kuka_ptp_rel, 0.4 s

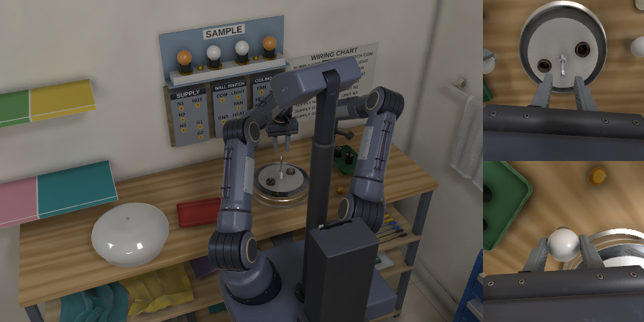R joints 19 33 11 89 -30 59 -42, 503 -326 946, 0 0 -100, -75 66 0, 46. L joints -37 63 9 46 -22 86 37, 515 -144 1044, 0 0 -100, 17 99 0, 32. Torso joints 532. Base. Camera -819 460 2042, 77 -26 -58, -34 -94 -3

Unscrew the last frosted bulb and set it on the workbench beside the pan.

R: PTP_REL {A1 0.42, A2 2.83, A3 -1.48, A4 0.89, A5 -0.67, A6 -3.92, A7 3.26}
R: GRIP(42.6)
L: PTP_REL {A1 -0.21, A2 0.22, A3 0.01, A4 -0.23, A5 0.01, A6 0.05, A7 0.17}
